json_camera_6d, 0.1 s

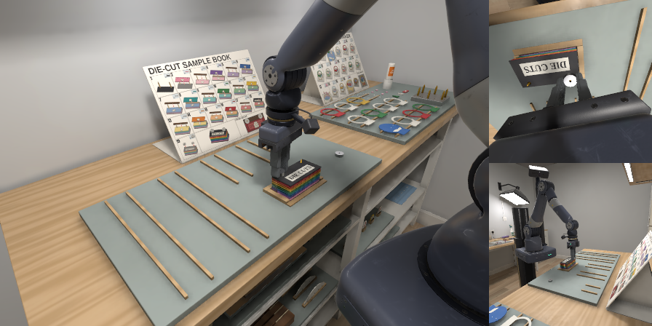R 84 14 680, 2 86 50, -62 40 -67, 24. Base. Camera 428, -2 -87 -50
{"arm": {"position": [0.084, 0.014, 0.680], "rotation": [0.784, 0.298, -0.544, -0.620, 0.404, -0.673], "gripper": 0.024}, "base": [0.000, 0.000, 0.000]}

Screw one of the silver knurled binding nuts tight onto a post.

{"arm": {"position": [0.084, 0.014, 0.681], "rotation": [0.790, 0.294, -0.538, -0.613, 0.407, -0.677], "gripper": 0.039}, "base": [0.000, 0.000, 0.000]}
